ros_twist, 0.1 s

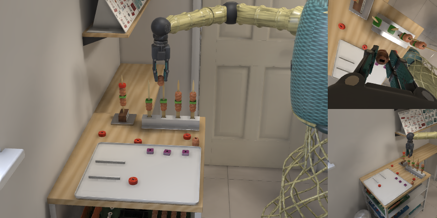R 767 -111 299, 1 1 -100, -94 -33 -1, 31. Base. Camera 287 1757 1049, 22 -88 -43, -97 -24 0

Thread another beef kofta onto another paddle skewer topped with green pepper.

twist: {linear: {x: 0.010, y: -0.153, z: 0.028}, angular: {x: 0.04, y: -0.03, z: -0.51}}
gripper: {position: 0.023}
cmd_vel: {linear: {x: 0.000, y: 0.000}, angular: {z: 0.00}}
